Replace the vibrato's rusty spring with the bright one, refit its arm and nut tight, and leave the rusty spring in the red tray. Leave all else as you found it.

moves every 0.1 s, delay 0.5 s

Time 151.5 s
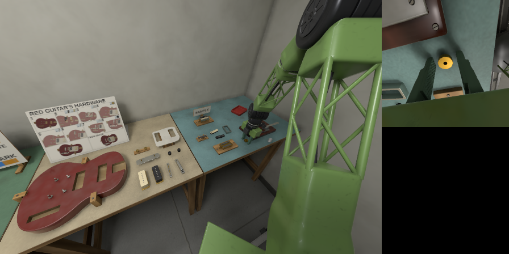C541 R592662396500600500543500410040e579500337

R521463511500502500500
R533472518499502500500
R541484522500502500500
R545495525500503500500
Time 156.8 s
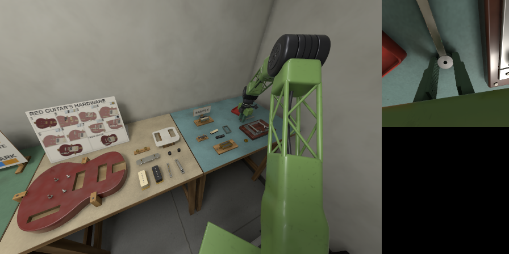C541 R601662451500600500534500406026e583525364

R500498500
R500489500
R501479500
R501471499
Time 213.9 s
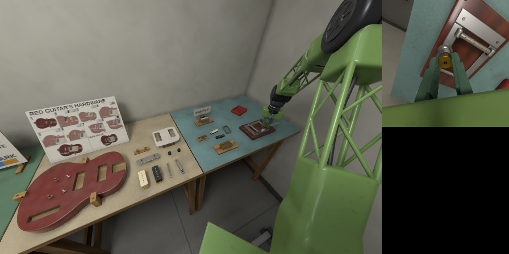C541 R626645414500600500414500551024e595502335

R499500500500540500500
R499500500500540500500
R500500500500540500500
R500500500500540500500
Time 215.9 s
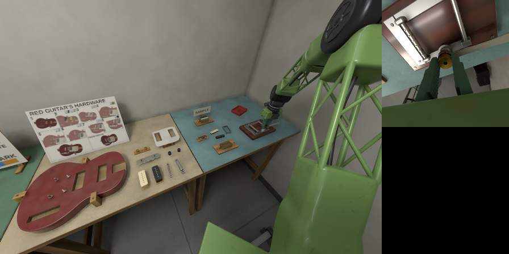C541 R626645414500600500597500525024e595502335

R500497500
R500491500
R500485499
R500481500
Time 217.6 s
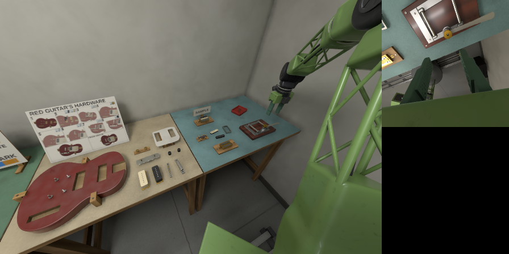C541 R623612407500600500597500525053e587487314

hold
hold
hold
hold
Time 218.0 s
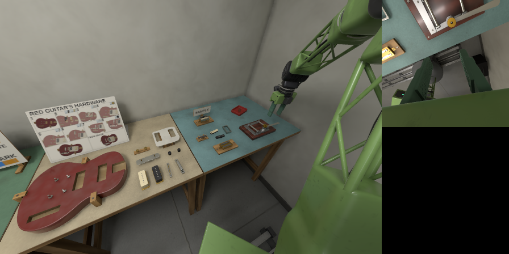C541 R621611402500600500597500525053e586486312

hold
hold
hold
hold
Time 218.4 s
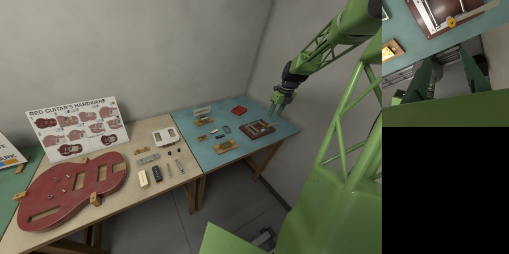C541 R621611402500600500597500525053e586486312

hold
hold
hold
hold
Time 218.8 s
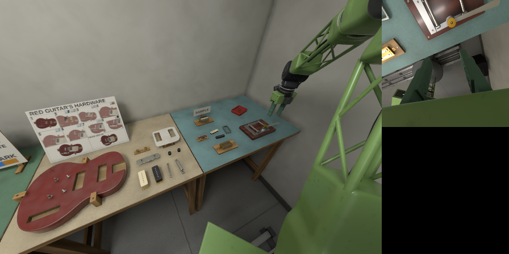C541 R621611402500600500597500525053e586486312

done
